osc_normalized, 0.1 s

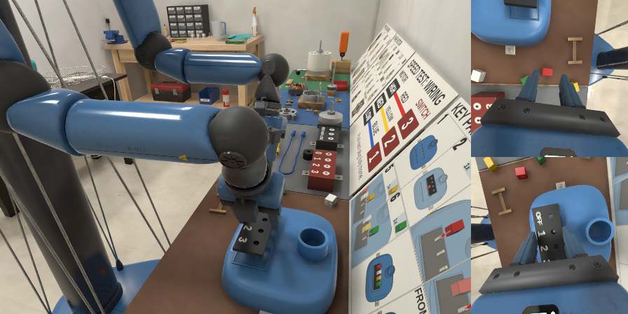R 520 -76 87, 0 41 -91, 100 -1 0, 51. L 469 111 80, -6 -39 -92, -99 14 1, 42. Base. Camera 626 -473 443, -30 82 -49, 95 32 -5

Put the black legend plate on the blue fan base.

[0.000, -0.003, -0.001, 0.000, 0.000, 0.000, 0.15, -0.003, -0.026, -0.045, -0.003, 0.004, 0.021, 0.11, 0.000, 0.000, 0.000]
